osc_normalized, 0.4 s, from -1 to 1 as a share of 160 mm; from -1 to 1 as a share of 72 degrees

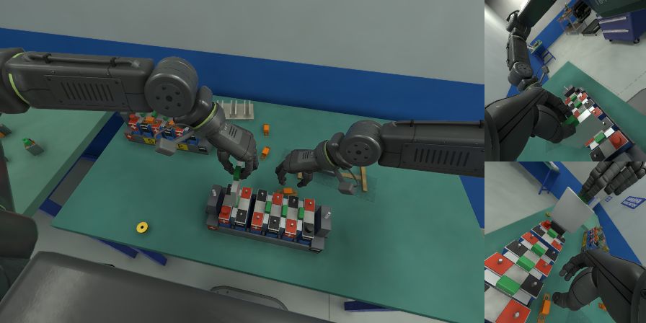R 422 -50 978, 0 0 -100, 10 100 0, 28, tips 13 19 104, 20 60 106, 6 60 105, -8 34 53, -18 33 48. L 357 75 1089, -1 0 -100, 1 100 0, 7, tips 13 -29 104, 20 -49 105, 6 -49 105, -9 -35 47, -18 -35 43. Base. Head 12 55. Camera 125 15 1467, 56 12 -82, 21 -98 0

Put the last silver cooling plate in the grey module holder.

[0.482, 0.228, -0.188, 0.001, -0.001, -0.052, 0.30, 0.000, 0.000, 0.000, 0.000, 0.000, 0.000, 0.000, 0.000, 0.000, 0.000, 0.000, 0.006, 0.000, 0.000, 0.000, -0.006, -0.132, -0.204, -0.002, -0.007, 0.000, 1.00, 0.000, 0.000, 0.000, 0.000, 0.000, 0.000, 0.000, 0.000, 0.000, 0.000, 0.000, 0.000, 0.000, 0.000, 0.000, 0.000, 0.000, 0.000, 0.000, 0.000]
